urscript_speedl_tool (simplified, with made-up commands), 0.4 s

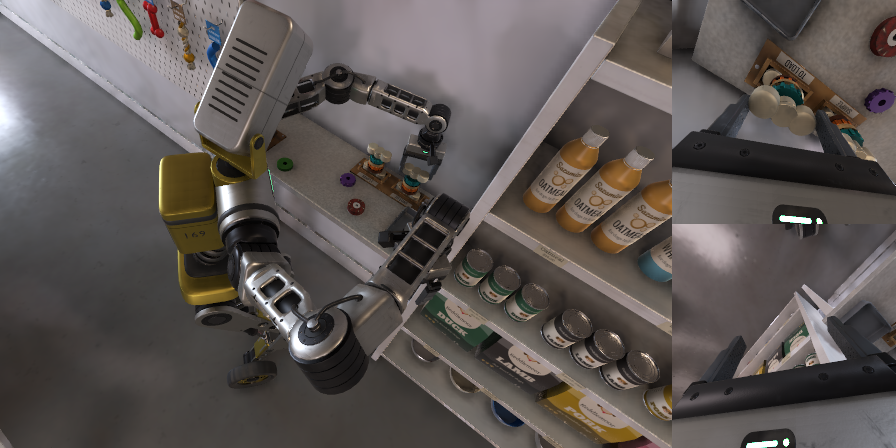R 231 664 351, 0 100 0, -25 0 97, 110. L 343 809 794, 0 100 0, -96 0 26, 85. Base. Camera 925, 9 81 57, 99 -11 0

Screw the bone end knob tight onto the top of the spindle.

right: speedl(in_tool([0.000, 0.000, 0.000, 0.00, 0.00, 0.00]), a=5)
right: rq_move(0)
left: speedl(in_tool([0.000, 0.000, 0.000, 0.00, 0.00, 1.96]), a=5)
left: rq_move(71)
set_base([0.000, 0.000, 0.000])
